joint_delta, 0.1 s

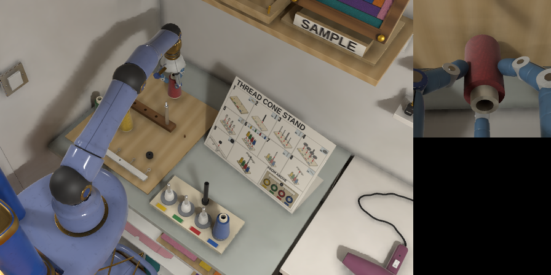R joints -8 63 13 49 -13 64 -41, 694 145 111, 8 2 -100, 51 86 5, 39, tips 0 -25 146, 24 14 146, -25 14 146. Torso joints 581. Base. Camera -275 -647 1439, 50 32 -80, 59 -81 4

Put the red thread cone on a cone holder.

R539406502643506453498485t500509497i487492495m512493495 B500500500
